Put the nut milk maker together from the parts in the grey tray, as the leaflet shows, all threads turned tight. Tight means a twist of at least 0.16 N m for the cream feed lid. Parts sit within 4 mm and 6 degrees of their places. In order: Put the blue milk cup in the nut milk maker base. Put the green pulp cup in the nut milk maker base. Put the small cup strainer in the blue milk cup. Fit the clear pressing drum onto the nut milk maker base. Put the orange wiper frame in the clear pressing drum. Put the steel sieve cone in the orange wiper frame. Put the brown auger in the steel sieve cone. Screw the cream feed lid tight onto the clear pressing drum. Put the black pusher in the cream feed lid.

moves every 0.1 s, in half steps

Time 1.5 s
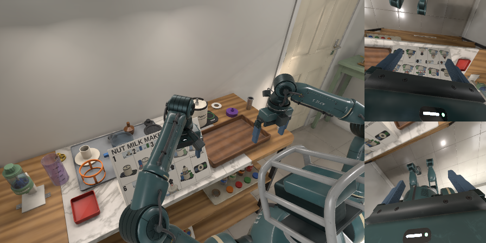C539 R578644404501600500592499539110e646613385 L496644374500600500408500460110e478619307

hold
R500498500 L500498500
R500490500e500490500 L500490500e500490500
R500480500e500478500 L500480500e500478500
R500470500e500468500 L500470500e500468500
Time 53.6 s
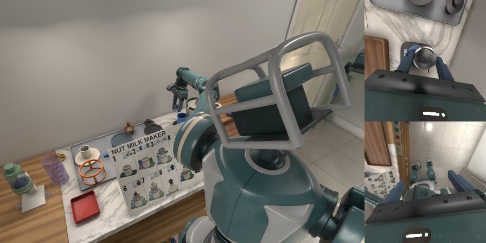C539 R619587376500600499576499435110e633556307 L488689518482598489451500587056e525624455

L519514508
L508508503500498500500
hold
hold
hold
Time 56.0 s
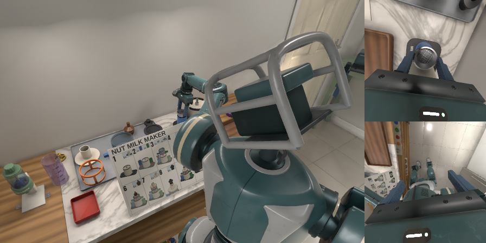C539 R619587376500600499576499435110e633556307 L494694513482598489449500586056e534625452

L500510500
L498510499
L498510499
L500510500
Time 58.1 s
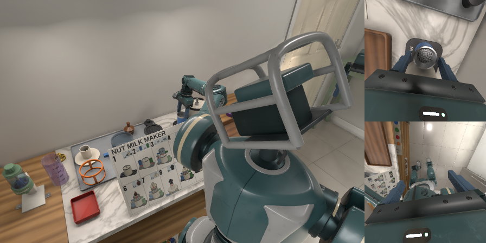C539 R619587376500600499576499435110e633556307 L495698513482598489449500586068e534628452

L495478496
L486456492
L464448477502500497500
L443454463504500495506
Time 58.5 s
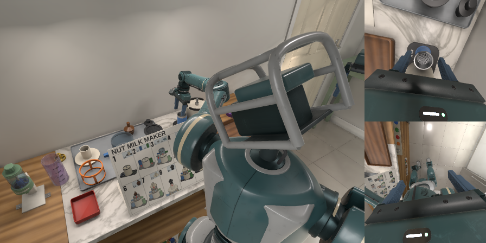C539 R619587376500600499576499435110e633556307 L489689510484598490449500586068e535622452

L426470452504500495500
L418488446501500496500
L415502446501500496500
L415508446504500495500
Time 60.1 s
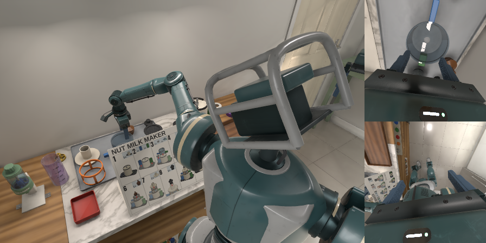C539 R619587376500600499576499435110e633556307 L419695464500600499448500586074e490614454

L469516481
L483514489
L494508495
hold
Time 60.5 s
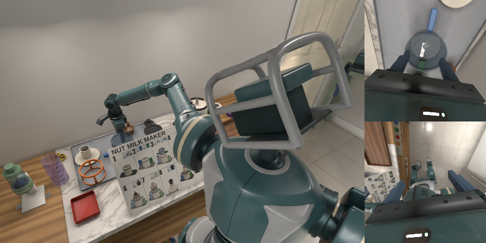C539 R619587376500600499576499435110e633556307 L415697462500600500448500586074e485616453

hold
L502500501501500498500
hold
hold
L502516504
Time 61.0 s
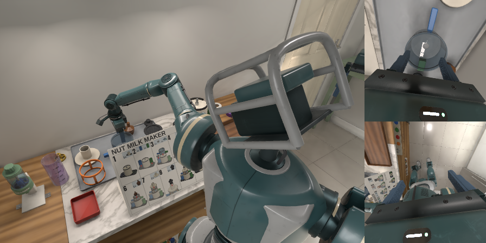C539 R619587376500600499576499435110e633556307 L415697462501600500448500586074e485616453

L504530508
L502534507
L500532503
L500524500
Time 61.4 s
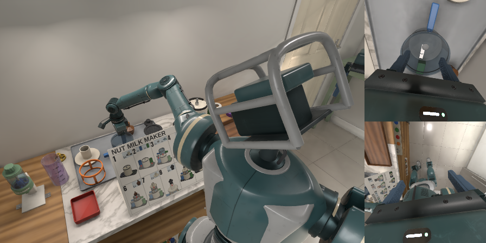C539 R619587376500600499576499435110e633556307 L416704464501600500448500586074e483618453

L500516497500500500518
L500508500
hold
L500500500
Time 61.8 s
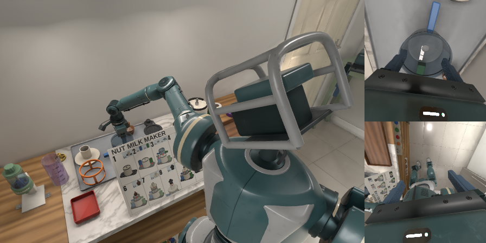C539 R619587376500600499576499435110e633556307 L416706463501600500448500586089e483619453

hold
hold
L500478500
L500454500
L500432500
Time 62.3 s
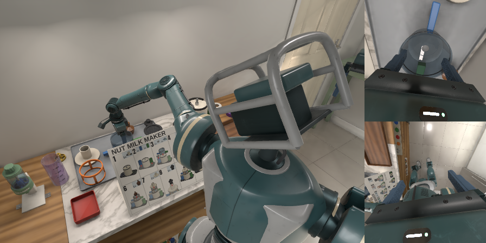C539 R619587376500600499576499435110e633556307 L416702463501600500448500586089e484617453

L500424500
L500430500
L500444500
L500460500
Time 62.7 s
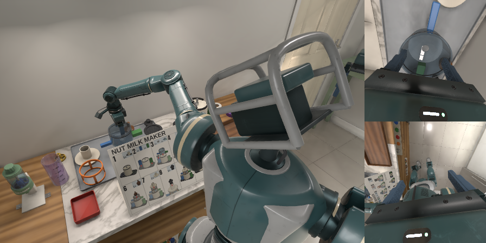C539 R619587376500600499576499435110e633556307 L416687463501600500448500586089e487612453

L500474500
L500488500
L500496500
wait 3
B501500500
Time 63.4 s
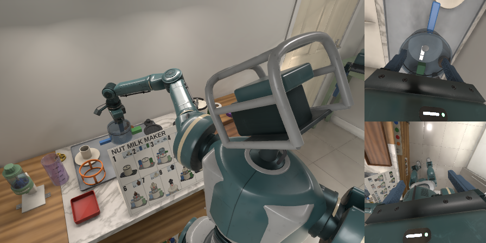C539 R619587376500600499576499435110e633556307 L416683463501600500448500586089e488611453

B503499500
B505498500
B506498500
B507498500
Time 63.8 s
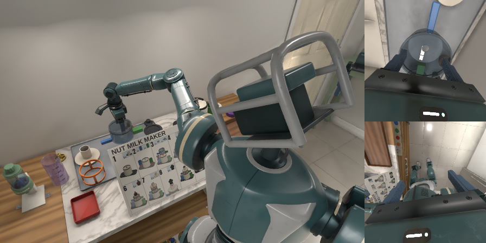C539 R621587377500600499576499435110e634556308 L417683464501600500448500586089e490611454

B508497500
B509497500
B509497500
B509497500
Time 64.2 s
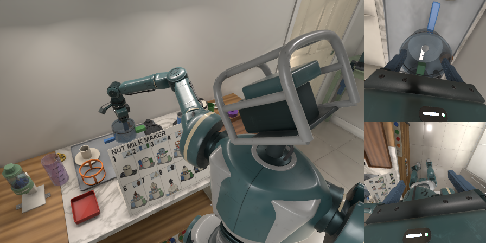C539 R624587379500600499576499435110e638556310 L421683466501600500448500586089e493611456

B510497500
B510497500
B509497500
B507498500
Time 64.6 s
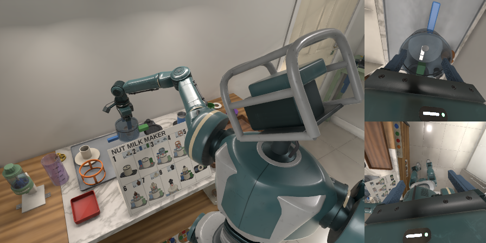C539 R628587382500600499576499435110e641556312 L425684469501600500448500586089e497611459

B506498500
B506498500
B505498500
hold
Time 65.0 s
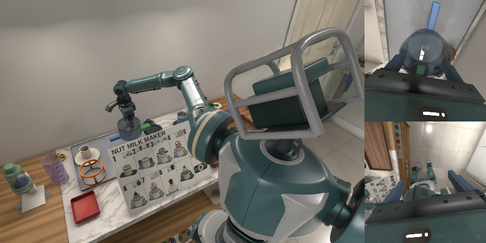C539 R630587383500600499576499435110e644556314 L427683470501600500448500586089e499611460

B501500500
hold
hold
hold
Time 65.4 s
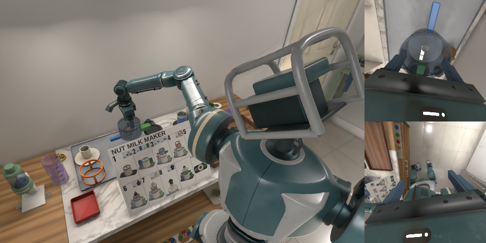C539 R630587383500600499576499435110e644556314 L427684470501600500448500586089e499611460

hold
hold
hold
hold
L515484510
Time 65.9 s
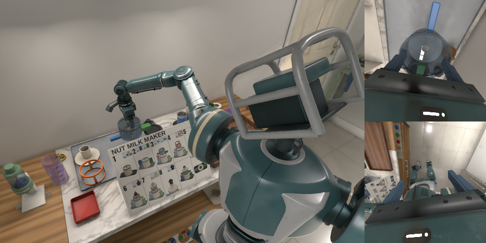C539 R631587383500600499576499435110e644556314 L427683470501600500448500586089e499611460

L532468520
L556460536
L574458545
L582460551
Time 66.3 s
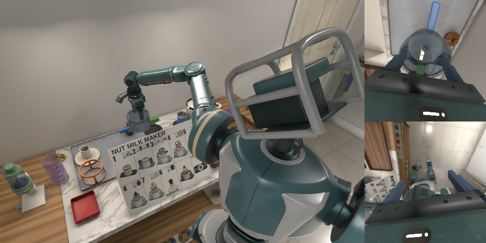C539 R631587383500600499576499435110e644556314 L441675479500600500448500586089e511607462

L583464552
L583466552
L583466552
L585466554500498500500
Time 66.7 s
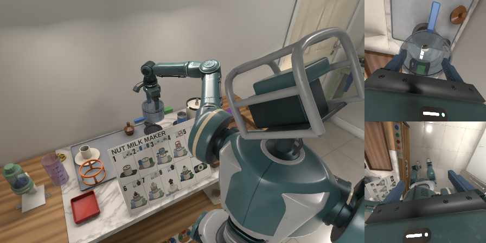C539 R631587383500600499576499435110e644556314 L459667491500600500448500585089e526604461

L585466554
L586466552
L585466554
L585466554
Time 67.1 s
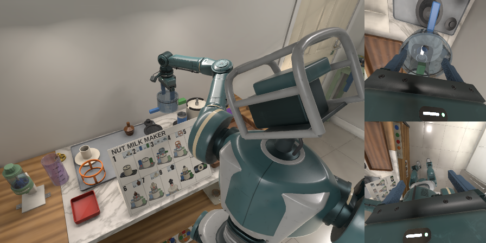C539 R631587383500600499576499435110e644556314 L478660503500600500447500585089e538602458

L585466554
L585466554
L585466554
L585468554
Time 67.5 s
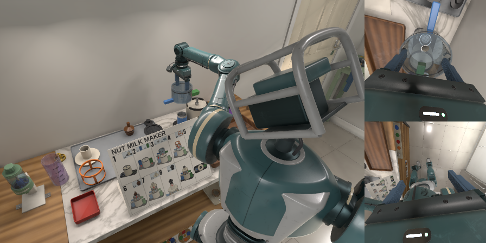C539 R631587383500600499576499435110e644556314 L497653515500600500447500585089e544602456

L585474554
L582490551
L573508547501498498500
L553528533
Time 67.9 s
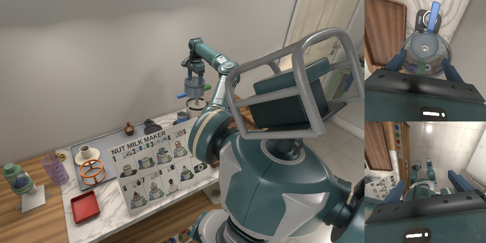C539 R631587383500600499576499435110e644556314 L514652526500600500447500585089e545604457

L532540520
L515538509
L505526504
L500512500
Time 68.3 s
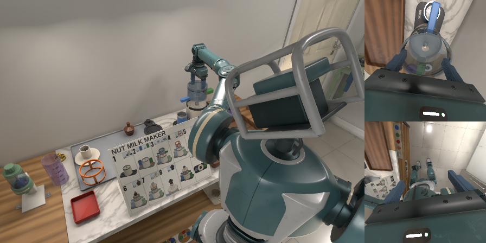C539 R631587383500600499576499435110e644556314 L517660528500600501447500585089e545608458

hold
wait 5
L500500500
L502504501
L502506501
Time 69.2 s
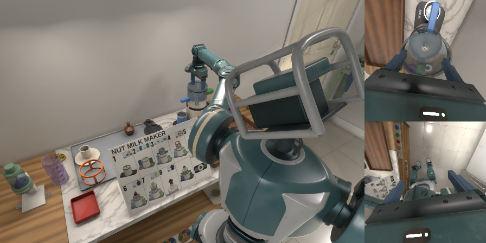C539 R631587383500600499576499435110e644556314 L517660528500600501447500585089e545609458

L502506501
L502506501
L502506501
L500508500
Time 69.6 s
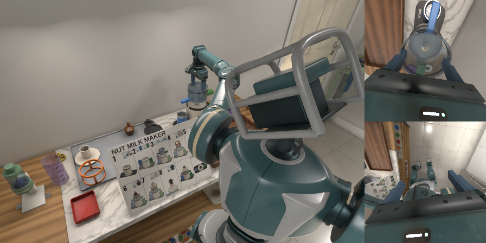C539 R631587383500600499576499435110e644556314 L518662528500600501447500585089e545609458

L500510500
L500510500
L500508500
L500508500
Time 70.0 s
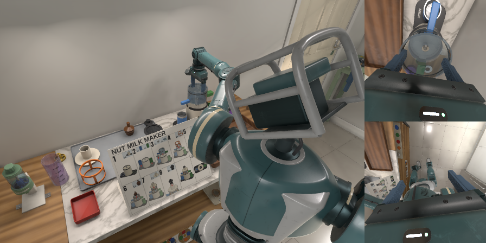C539 R631587383500600499576499435110e644556314 L518664528500600501447500585089e546611458

L500508500
L500508500
L500510500
L500510500
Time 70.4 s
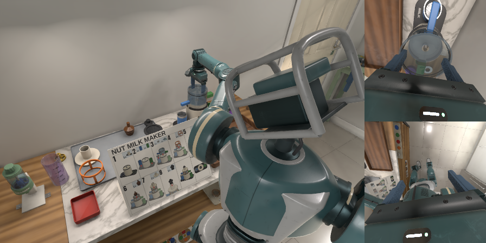C539 R631587383500600499576499435110e644556314 L518666528500600501447500585089e546612458

L500508500
L500508497
L500510497
L500510500
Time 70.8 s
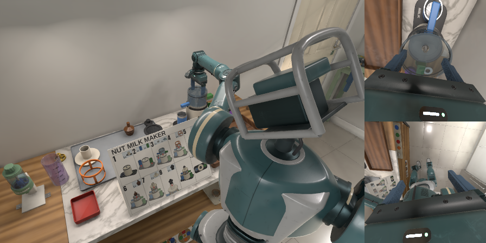C539 R631587383500600499576499435110e644556314 L517669528500600501447500585089e546613458

L502508501
L500508500
L500508500
L500508500
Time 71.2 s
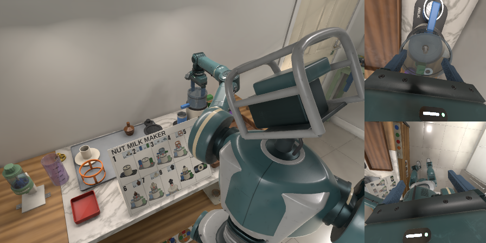C539 R631587383500600499576499435110e644556314 L518671528500600501447500585089e546614458

L500508500
L500510500
L500510500
L500508500
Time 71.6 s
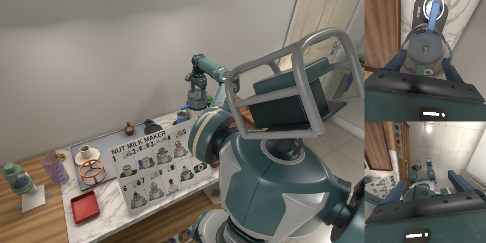C539 R631587383500600499576499435110e644556314 L518673528500600501447500585089e546615458

L501508498
L501512498
L500500500
hold
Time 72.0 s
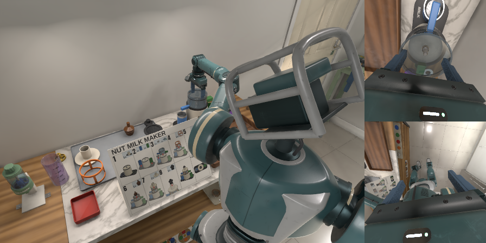C539 R631587383500600499576499435110e644556314 L518674528501600500447500585089e546616458

hold
hold
hold
hold
L500500500500500500490
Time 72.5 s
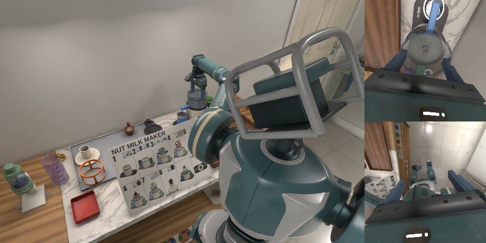C539 R631587383500600499576499435110e644556314 L517674528500600501447500585089e546615458

L500500500500500500490
L500500500500500500490
L500500500500500500495
hold
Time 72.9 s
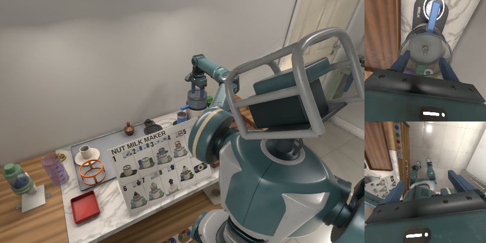C539 R631587383500600499576499435110e644556314 L518674528500600501447500585074e546615458

hold
L500476500
L497450498
L485434486
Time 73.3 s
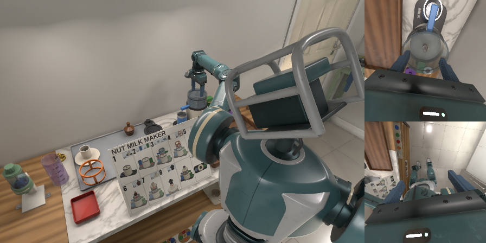C539 R631587383500600499576499435110e644556314 L517666528501600501447500585074e546613458

L469432471500498500500
L449450455
L432478441499496502486
L422504434499496502500
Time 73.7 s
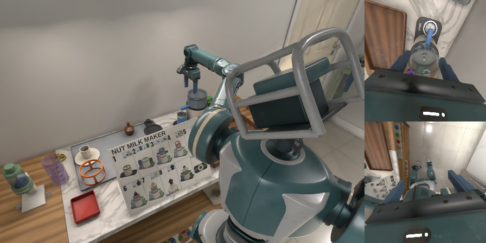C539 R631587383500600499576499435110e644556314 L505658517500600501445499583069e548606456

L420520433500496500500
L423526432500496500500
L423528432499496502500
L423530432497496500500
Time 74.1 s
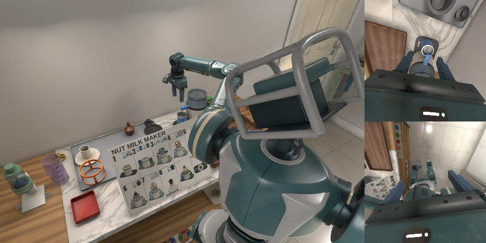C539 R631587383500600499576499435110e644556314 L488664502500600501443500582060e548605456

L422530434497494500500
L425530434
L423528432500496500500
L423528432500496500500
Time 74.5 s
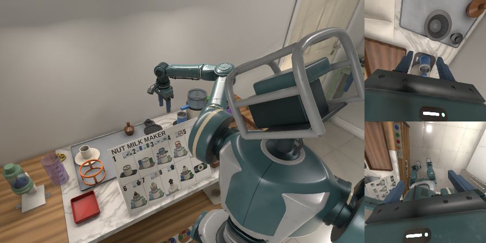C539 R631587383500600499576499435110e644556314 L470670487501600500440500580060e541606459

L424528435500496503500
L424530435499496502500
L425530434500494500500
L423528433
